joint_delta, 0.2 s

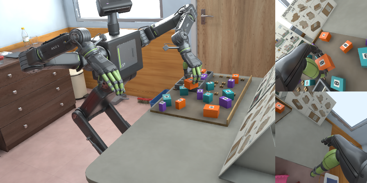R joints 34 106 -8 110 102 -74 18, 377 -441 251, 0 0 -100, 100 0 0, 96, tips 15 -12 123, 21 106 124, 4 106 125, -13 107 122, -28 104 102. L joints 119 31 -114 114 74 -54 69, 471 38 119, 0 -1 -100, -92 39 -1, 45, tips 15 -17 124, 24 -77 126, 6 -77 125, -10 -41 57, -22 -41 52. Torso joints 339. Camera 1075 -1122 658, -58 70 -41, 79 60 -10

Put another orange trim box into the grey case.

L539561482609466388678485t501492498i500505500m500503499r499499499l501501500
